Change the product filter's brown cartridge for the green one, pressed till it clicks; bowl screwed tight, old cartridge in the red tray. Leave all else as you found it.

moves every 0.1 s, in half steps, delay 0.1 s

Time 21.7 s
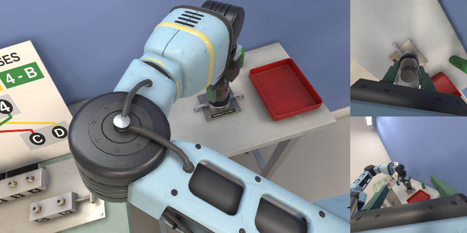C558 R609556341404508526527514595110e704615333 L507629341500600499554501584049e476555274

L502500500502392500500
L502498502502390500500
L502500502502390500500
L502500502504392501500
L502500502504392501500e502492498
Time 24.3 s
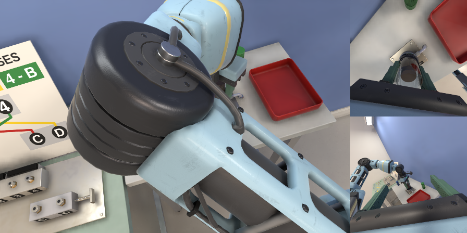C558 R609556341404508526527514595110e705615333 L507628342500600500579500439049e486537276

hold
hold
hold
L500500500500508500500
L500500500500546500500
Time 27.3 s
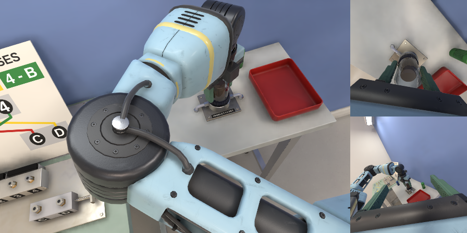C558 R609556341404508526527514595110e705615333 L507628342500600500580500560059e476555273

L500500500498610500500
L500500500498602500500
L500500500500564500500
hold
hold
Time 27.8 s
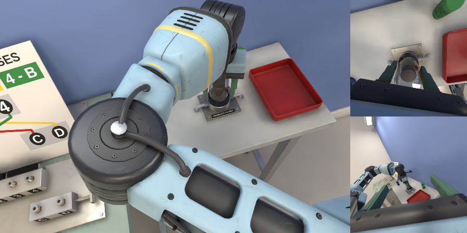C558 R609556341404508526527514595110e705615333 L507628341500600500599500484059e475558273

L500500500500500500477
hold
hold
hold
L500500500500492500500
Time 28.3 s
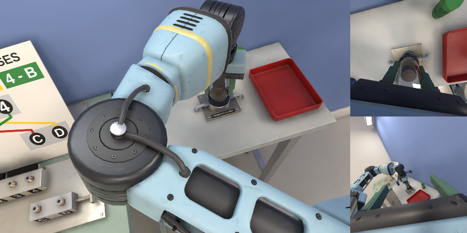C558 R609556341404508526527514595110e705615333 L507628341500600500599500484049e475558273

L500500500500454500500
L500500500500412500500
L500500500500394500500e502498502
L500500500502392500500
L500500500502390500500
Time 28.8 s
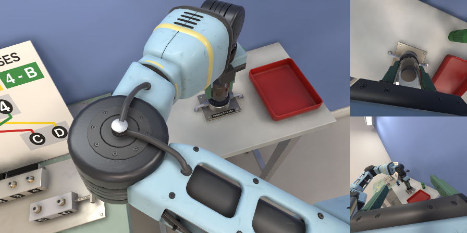C558 R609556341404508526527514595110e705615333 L507628341500600500588500547049e475557273

L502500500502390500500
L502500500502392500500
L502500500502392500500e500496498
L502500502502390500500
L502500502502390500500
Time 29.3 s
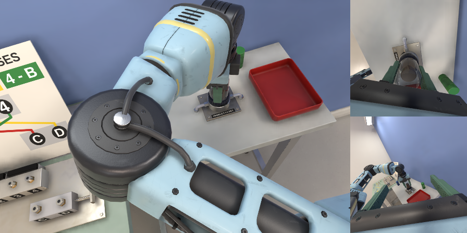C558 R609556341404508526527514595110e705615333 L507628341500600499505501600049e476554274

L502500502504392501500
L502500502504392501500
L502500502504390501500
L502500502504390501500e502492498
L500500502504392501500
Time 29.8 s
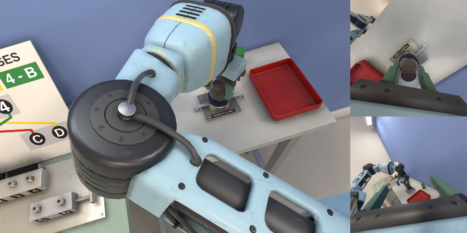C558 R609556341404508526527514595110e705615333 L507628341500600499417501555049e477551274

L500500502504392503500
L500500502502390502500
L500500502502390502500
L500498502502390502500e506488501
L500498502502392502500
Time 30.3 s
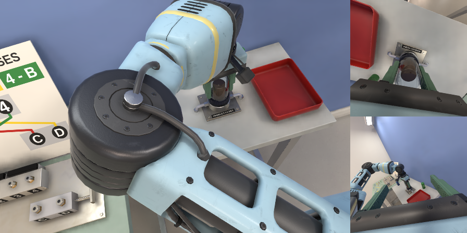C558 R609556341404508526527514595110e705615333 L507628341501600499410501457049e479548274

L500498502502392502500
L500498502502390502500
L500496502502390502500
L500496502502390502500
L500496500500392502500
